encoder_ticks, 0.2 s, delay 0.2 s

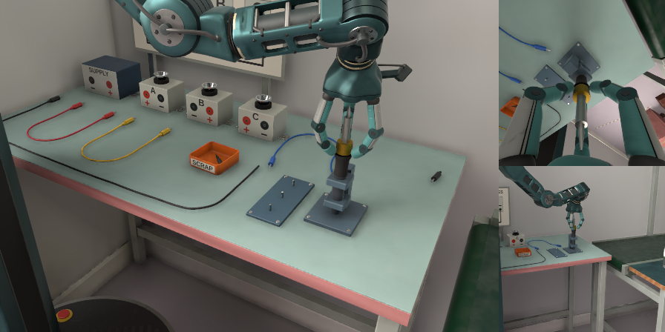R joints 22 41 63 41 -103 97, 578 -131 955, 0 -1 -100, -33 -94 0, 30, tips 0 -23 153, 20 12 153, -20 12 153. Torso joints 757. Camera 329 -806 1320, 11 86 -51, 99 -12 2
2304,2513,2768,2513,881,3148,30,0,-23,153,20,12,153,-20,12,153,757

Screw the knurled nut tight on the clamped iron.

2292,2610,2575,2472,757,2840,30,0,-24,153,21,12,153,-21,11,153,757
